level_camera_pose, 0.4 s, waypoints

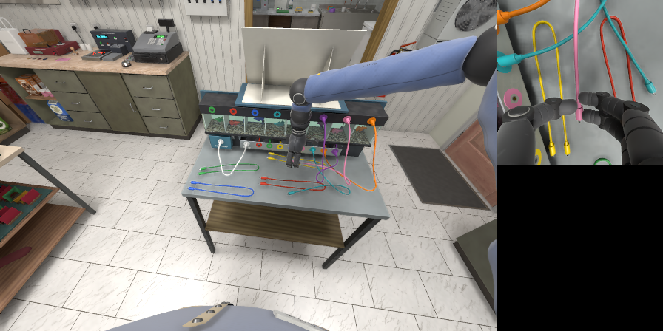R 222 654 628, 9 100 -3, -41 1 -91, 3, tips 0 -16 159, 15 6 160, -15 14 161. Base. Camera 707, 0 73 68, 100 0 0
R556664407509600497459501409003t500500500i500500500m500500500 B500500500

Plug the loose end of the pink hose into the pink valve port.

R554659407504600498432501427000t500510494i500492496m500491495
